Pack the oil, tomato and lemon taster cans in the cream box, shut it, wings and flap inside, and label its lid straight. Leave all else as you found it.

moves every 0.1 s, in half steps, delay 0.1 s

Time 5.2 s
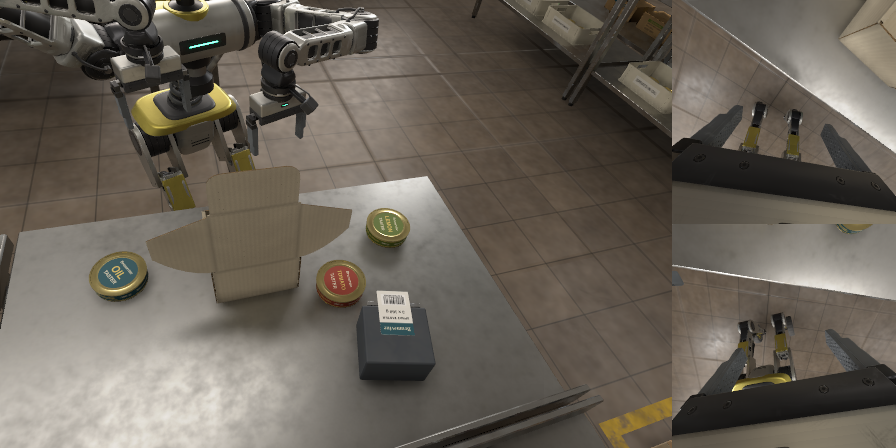C548 R423638437500600500422500437110e352578431 L483656446500600500423500437110e525613504

hold
R500494500 L500494500
R500482500e500482500 L500482500e500482500
R500466500e500464500 L500466500e500464500
R500454500e500456500 L500454500e500456500
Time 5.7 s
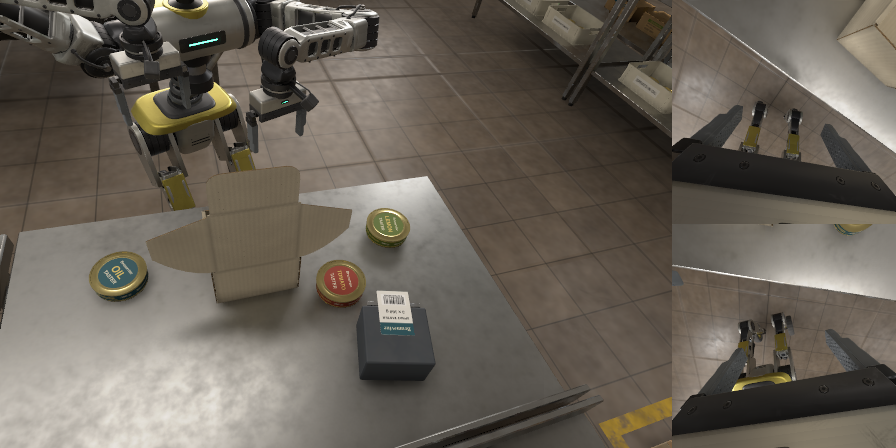C548 R424635437500600500423500437110e352577431 L483653446500600500423500437110e525611504

R500448500e499456502 L500448500e498454499
R500454500e499458502 L500454500e500456500
R500460500e500460500 L500460500e500460500
R500464500e500460500 L500464500e500462500
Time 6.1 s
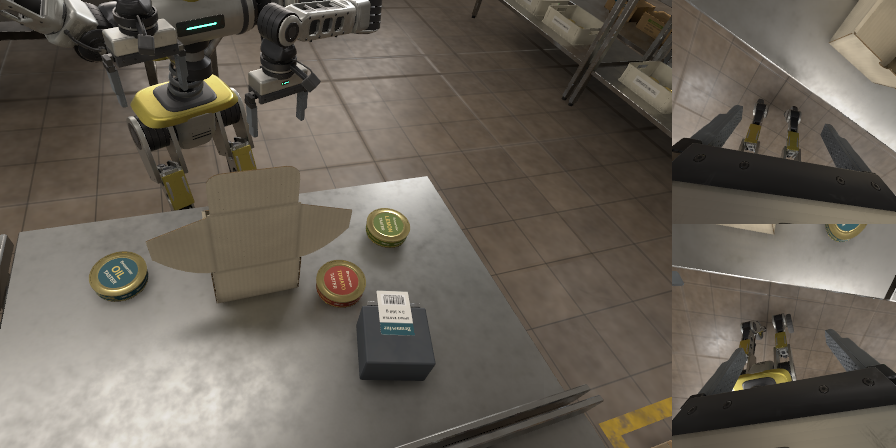C548 R423625437500600500422500437110e352567431 L483642446500600500422500437110e525601504

R500472500e502462496 L500472500e502466501
hold
hold
hold
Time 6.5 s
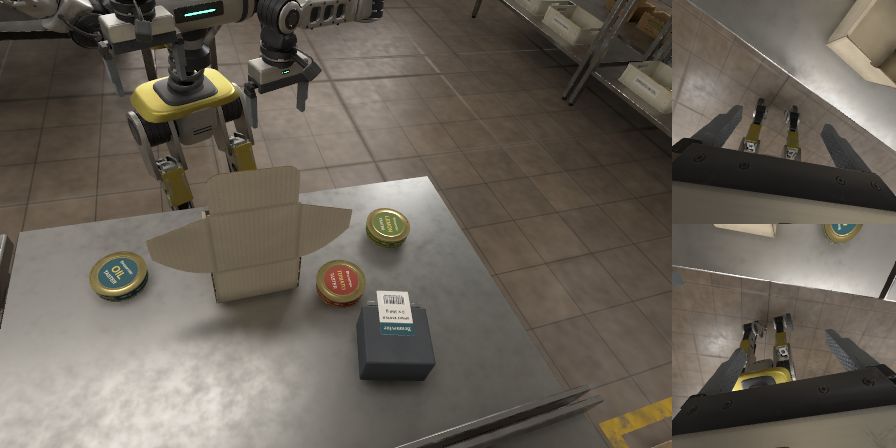C548 R423620437500600500423500437110e352560430 L483638446500600500423500437110e525594504

hold
hold
hold
R499500497
R496498494500502500500
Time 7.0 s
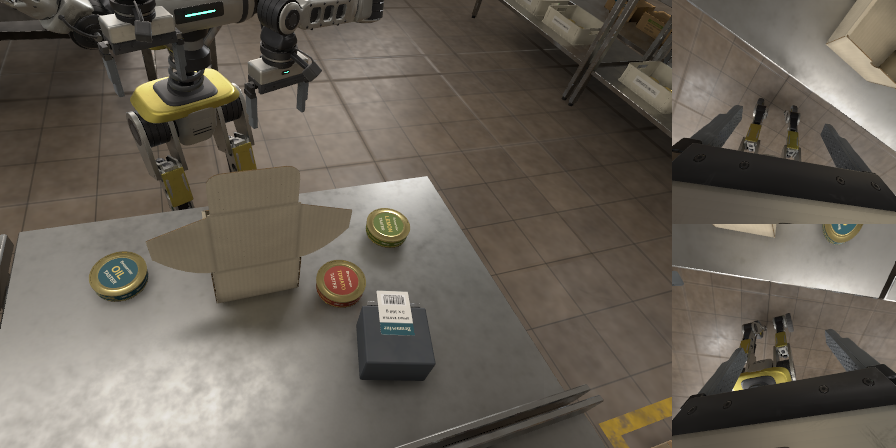C548 R423620437500600500423500437110e352560430 L483638446500600500423500437110e525595504

R493496490499506497500
R490496487497508497500e483500510
R486496483497508497500e478500514
R482494477497510497500e475506513
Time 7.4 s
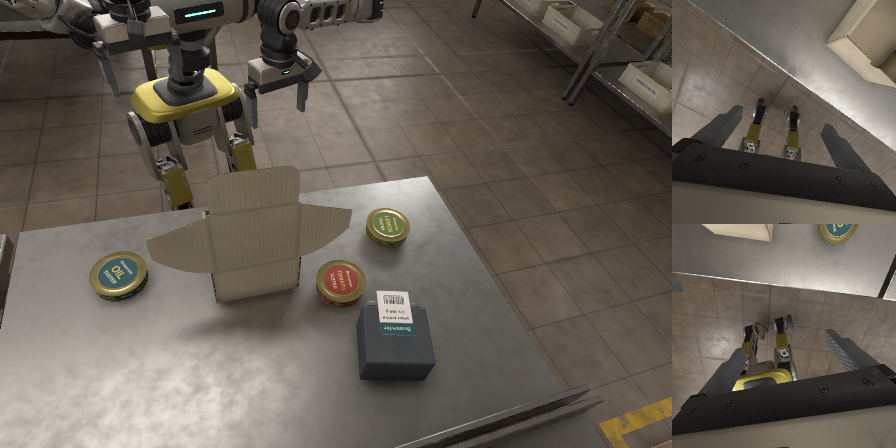C548 R422620435501600500421501439110e349561431 L483638446500600500423500437110e525595504

R477494472498514495500e470510513
R475494472498516495500e465512515
R472494470499516493500e462518516
R468496468499516493500e460522517
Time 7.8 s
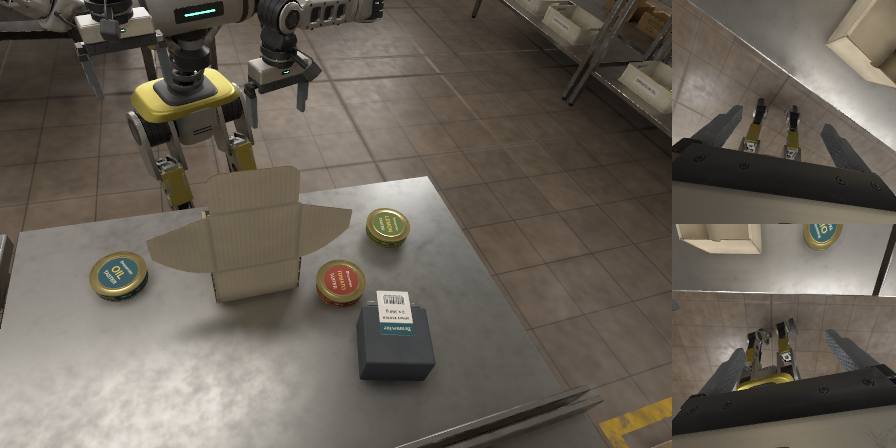C548 R417619429505600497415503448110e342563434 L483638446500600500423500437110e525595504

R465498469501518492500e458526516
R465500471502518490500e459530515
R465504471502516490500e457534514
R466508474502516490500e459540513
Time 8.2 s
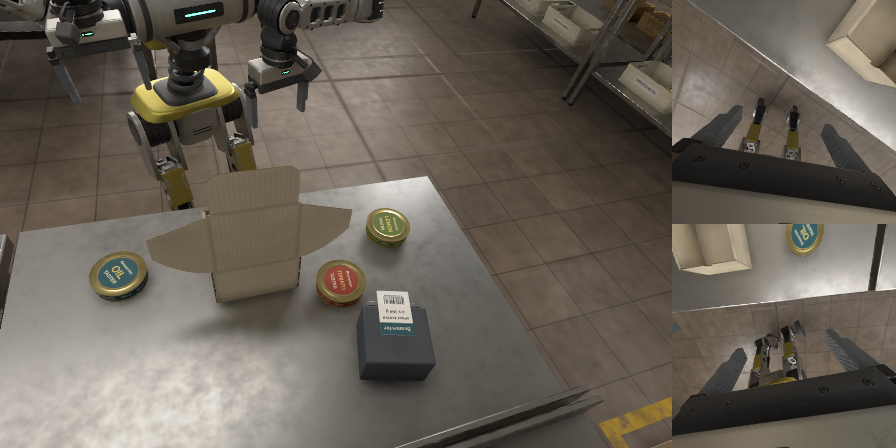C548 R410618422512599497409510460110e333569438 L483638446500600500423500437110e525595504

R467512477505516489500e463546510
R470516478507514488500e464552506
R475520482507510488500e470552504
R482524486507508488500e477554498
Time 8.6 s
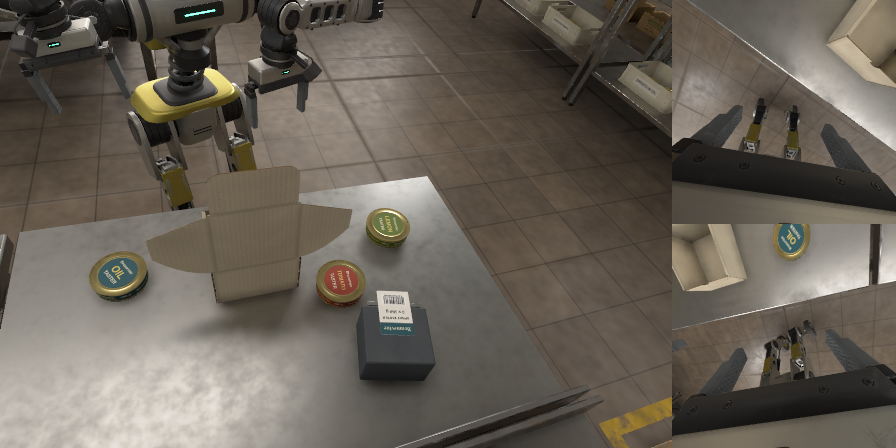C548 R403621417521598500406520471110e324580440 L483638446500600500423500437110e525595504

R490526489509506491500e482556492
R495530491510502491500e489556486
R502532495510498491500e495558481
R510532498508496492500e498556479
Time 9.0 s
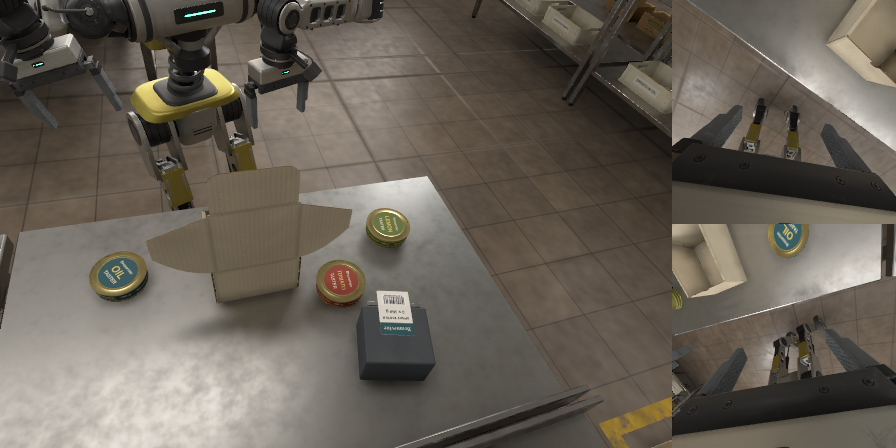C548 R400626414529595506407530477110e320592438 L483638446500600500423500437110e525595504

R517530501507492494500e508552473
R524528504506490496500e512548468
R528528506505488498500e519538467
R530526507504486500500e522530464
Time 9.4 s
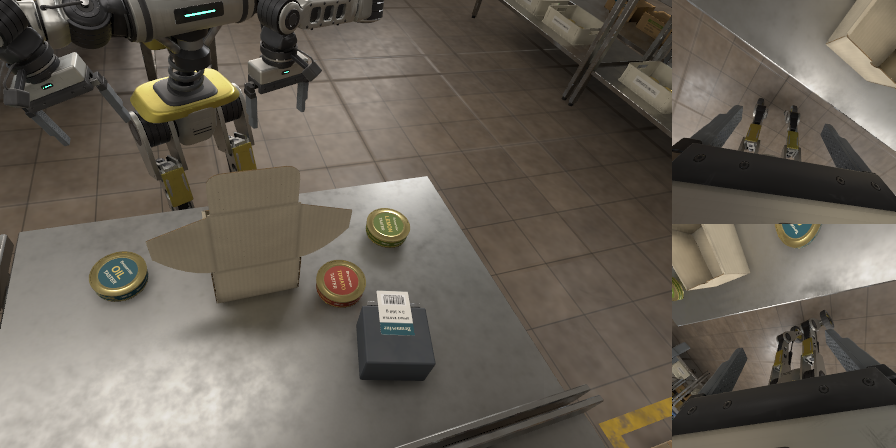C548 R404633414534593513410536474110e321604432 L483638446500600500423500437110e525595504

R532524507502484501500
R531520509500484504500e531520464 Le499500502
R529518508498484505500e535510465 Le499500502
R530514507495484507500e534502467
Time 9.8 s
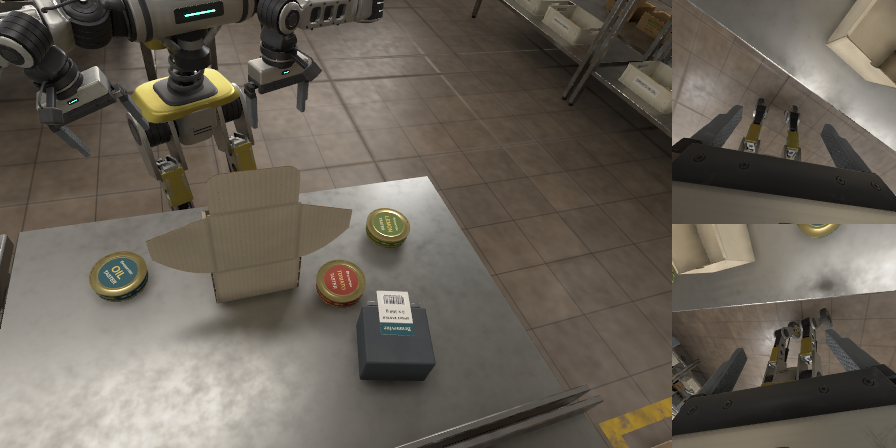C548 R411639416530593519414535464110e328610424 L483638446500600500423500437110e525595504

R525514507494484508500e536494468 Le498498499
R522514505493484510500e535488474
R519508502491486511500e535486476
R515508500491488511500e533480480
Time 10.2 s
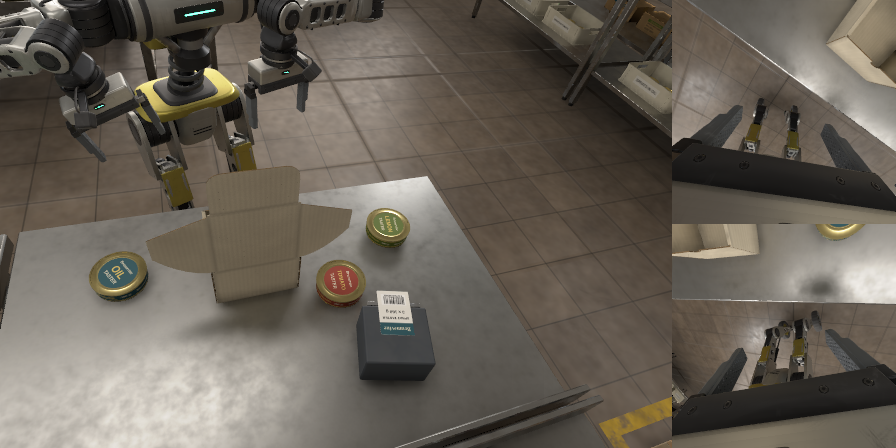C548 R416642417522596518417528452110e335609418 L483638446500600500423500437110e525594504

R512506499489488510500e531476483
R509504495488490512500e526474485
R506504496488492512500e525476487
R504502495489492510500
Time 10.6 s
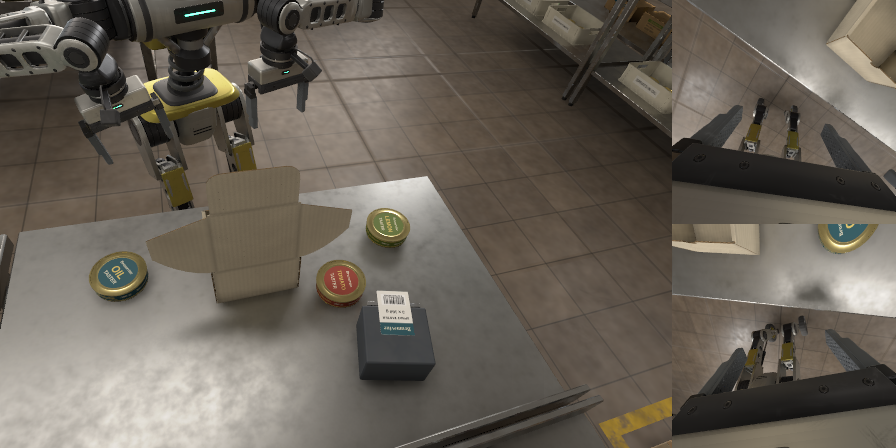C548 R419643417512599511420516443110e342604414 L483638446500600500423500437110e525594504

R501500494491494509500e516480494
R501500494491496509500
R501500494492496508500e512480497
R498500495493496506500
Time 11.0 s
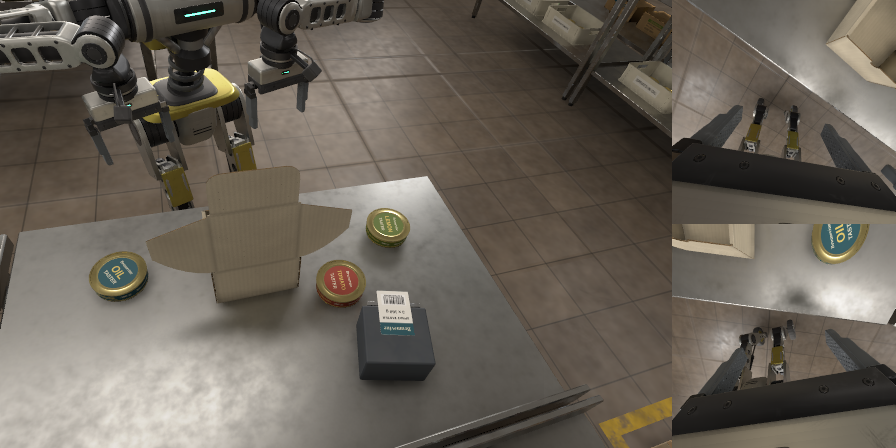C548 R420643416504600504421505438110e346600412 L483638446500600500423500437110e525594504

R498498495496498505500
Re504490500
R501500498499500502500
hold
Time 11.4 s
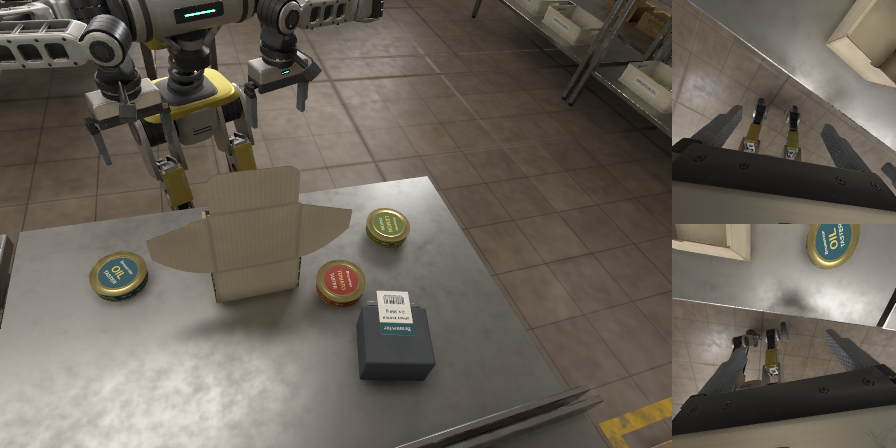C548 R419643415500600501423500437110e348597411 L483638446500600500423500437110e525594504

hold
B503500500
B514500502
B529500505
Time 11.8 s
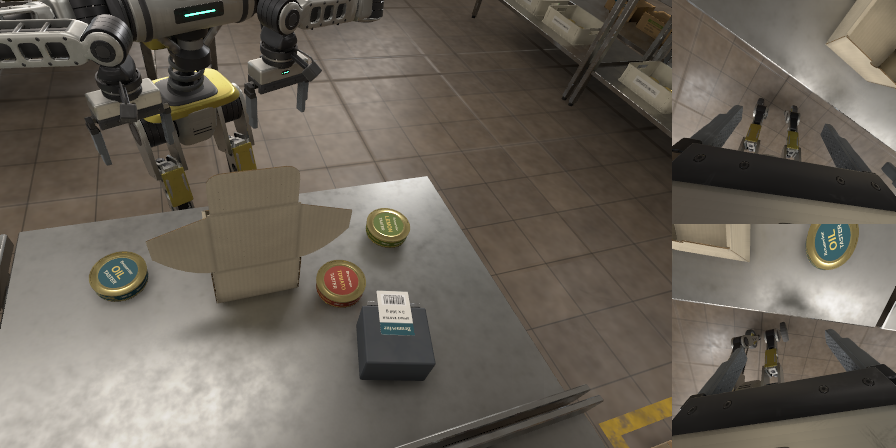C548 R419643414500600500423500437110e348596411 L483638446500600500423500437110e525594503

R504502495500500500500 B542500508
B546500508
B541501507
B528501505
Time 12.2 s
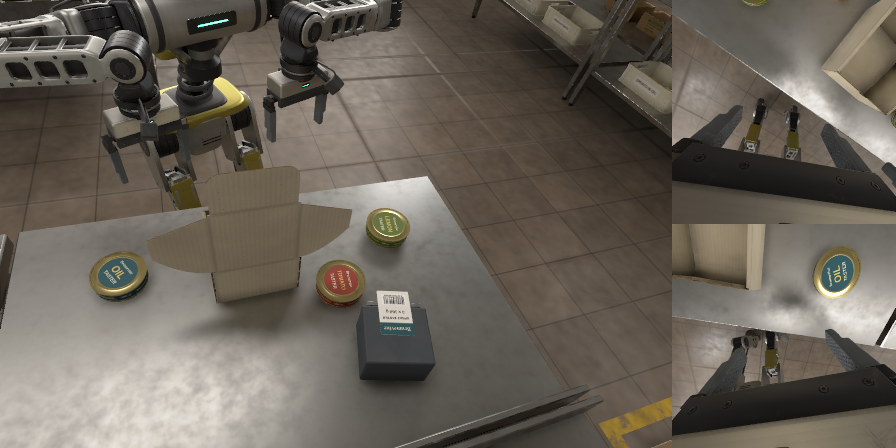C548 R432643402500600500424500435110e360596397 L495638435500600500424500435110e536594493

B512500501
B506499489
B512499472
R499502497 B523499455
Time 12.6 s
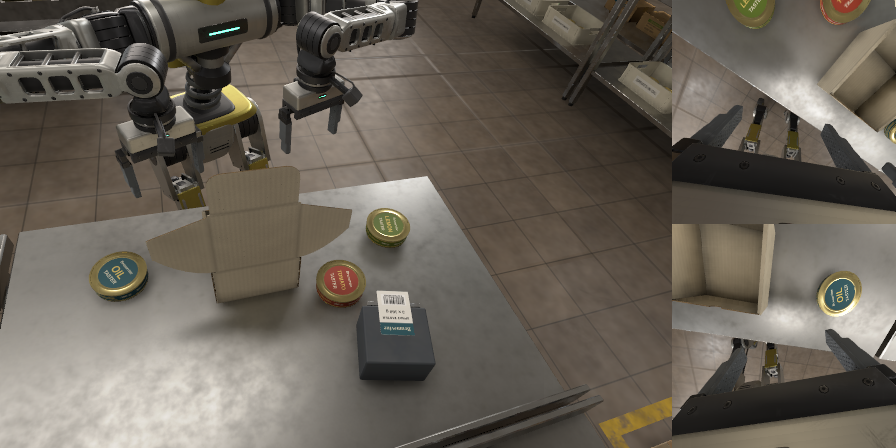C548 R437643396500600500424500435110e366596391 L500638429500600500424500436110e541594486

L503504493 B531499444
R499502497 B534499438
R497500501 B533498439
B530498446
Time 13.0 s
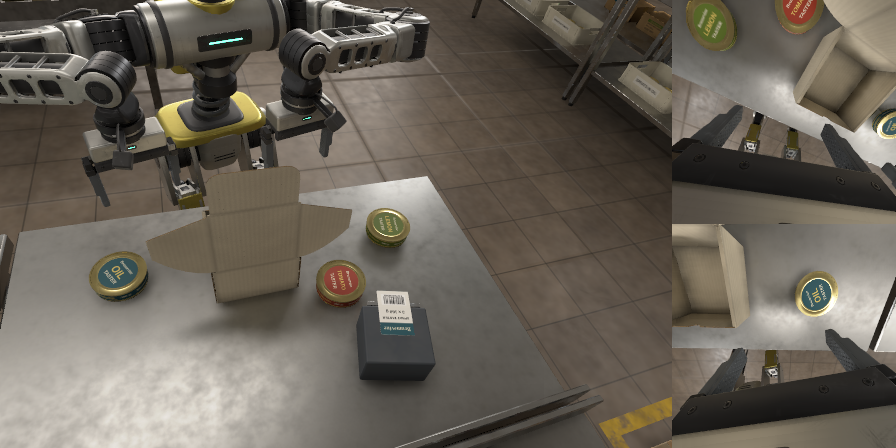C548 R427643386500600500414500449110e355597394 L494638408500600500414500449110e544594459

B523499459
B513500475
L501498504
R502498502
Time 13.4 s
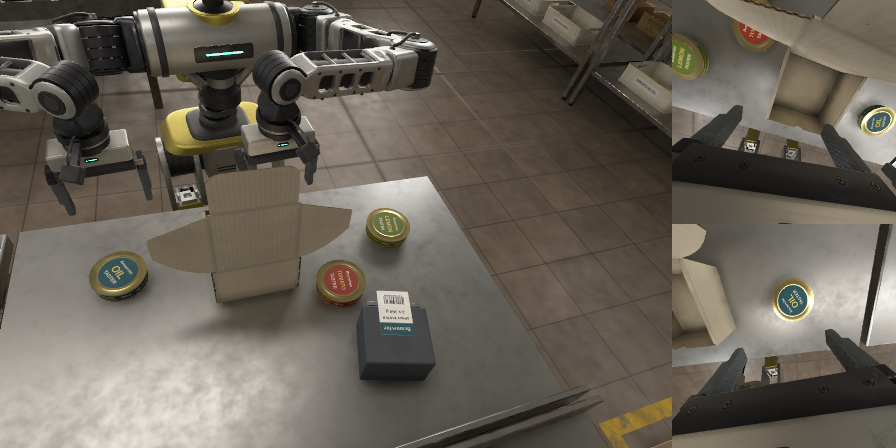C548 R418643379500600500408500460110e348597396 L487638392500600500408500460110e544594437

hold
hold
hold
hold
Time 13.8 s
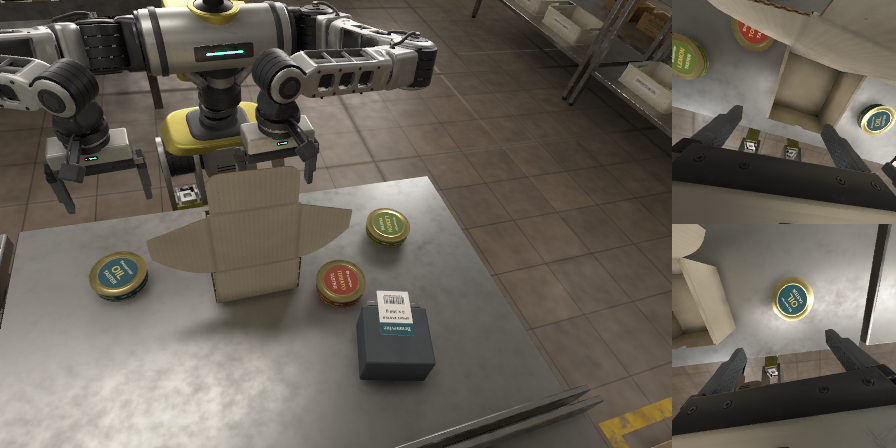C548 R418643380500600500408500460110e348596396 L488638393500600500408500460110e544594437

R496522487500502500500 L527494510496502512460
R492546473500506500500 L554490520491504523460
R491560464500508500500 L569488526490506529460
R489566462500508500500 L573486527490506531460
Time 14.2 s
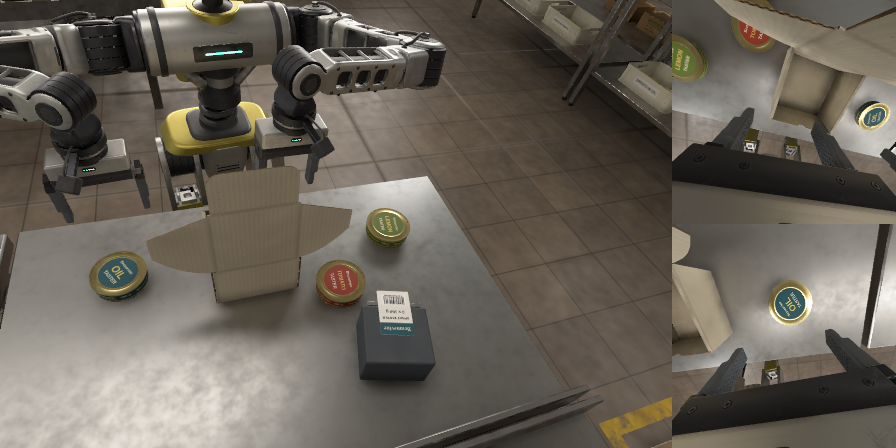C548 R417647378500600500408500461110e348598396 L491637395494600498408494461080e551597443

R489566466500508500500 L575484527490506531460
R493558475498508500500 L575484529488506531460
R498548488498506500500 L571484528488506531500
R499538496500504500500 L565484525490506529500
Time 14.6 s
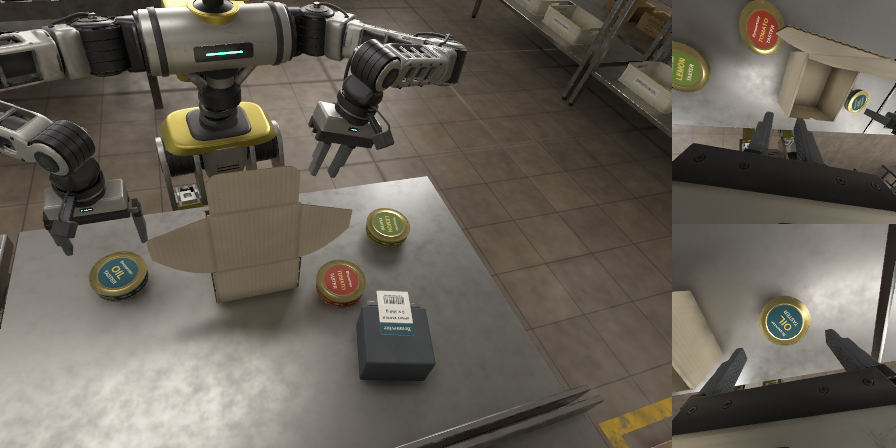C548 R415661370500600501406500467110e348603395 L507634400471595490411469467030e567605463

R498522498500502500500 L554488520493504523500
L540492514495504518500
L523496507
L508498503500500502500
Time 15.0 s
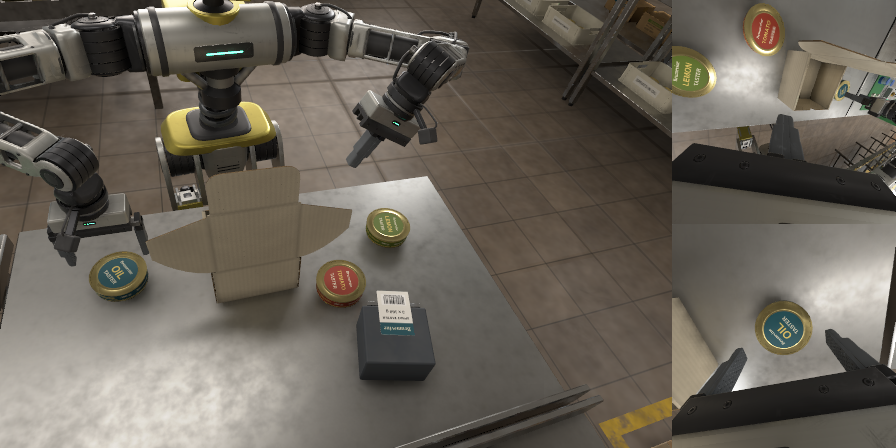C548 R415668369500600500405500470110e348605395 L521631406451586484418448474000e572610478

hold
hold
R502524500
R502548500500498500500e505506495
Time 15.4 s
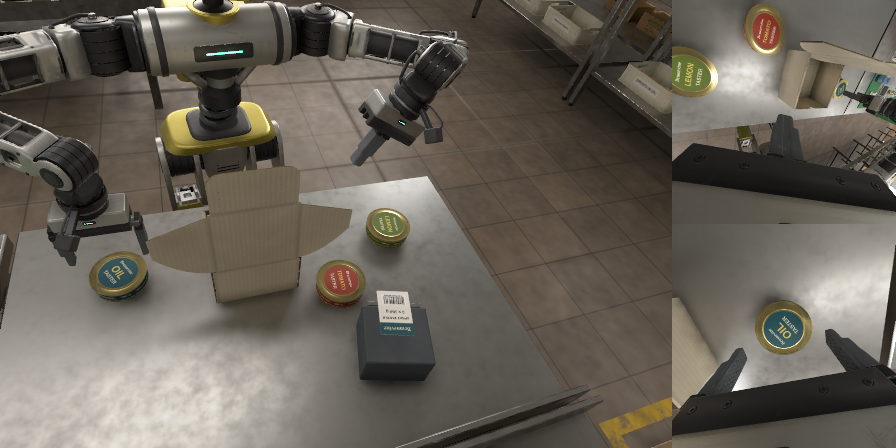C548 R415667369500600500405500470110e348605395 L522630406450585484419448474000e572610479

R500554500e505504495
R500548498e505510495 Le500492500
R500542500
R500536500
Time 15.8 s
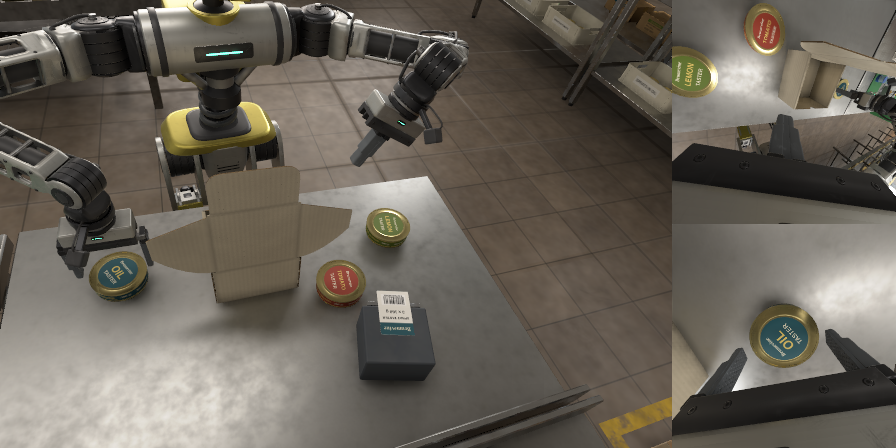C548 R415678369500600500405500469110e349607394 L522630406450585484419448474000e572609479

R500522500
hold
hold
R500500500500500500475
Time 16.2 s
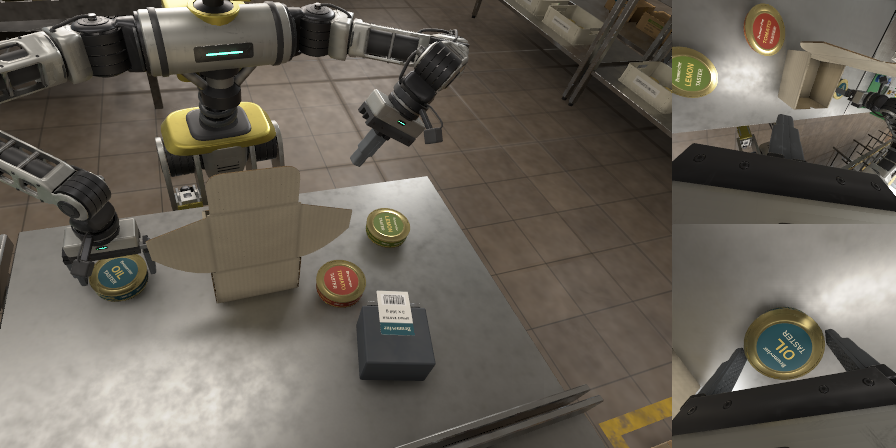C548 R415683369500600500405500469110e350608393 L522630406450585484419448474000e572609479

hold
hold
hold
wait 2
R508468503
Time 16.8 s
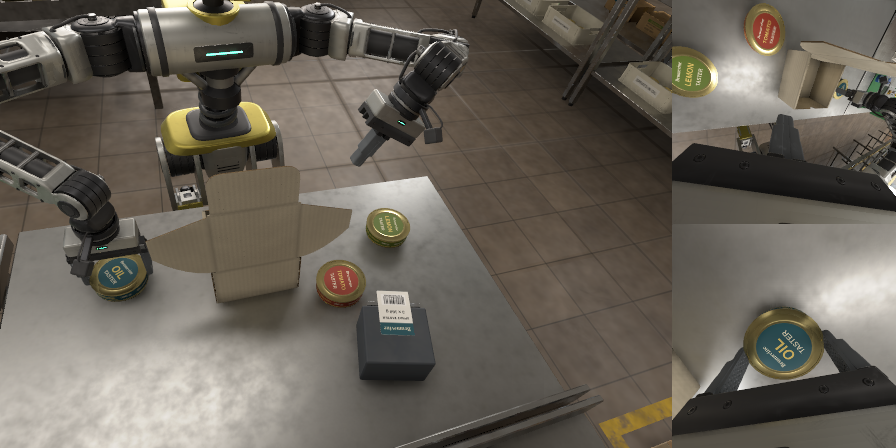C548 R415683369500600500405500469099e350608393 L522630406450585484419448474000e572609479

R519436507
R537418511
R552416517
R566420521e544460472
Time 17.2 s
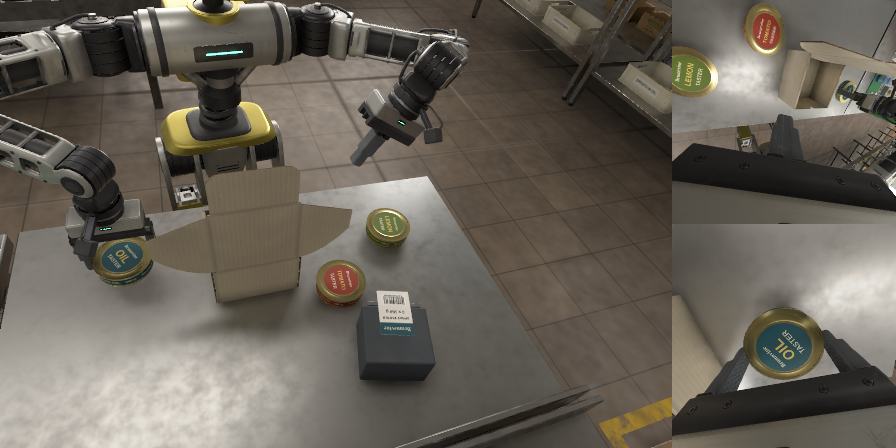C548 R421670371500600500405500469099e351605392 L522630406450585484419448474000e572609479

R572428522e557456470
R578436523
R584444522
R592462521
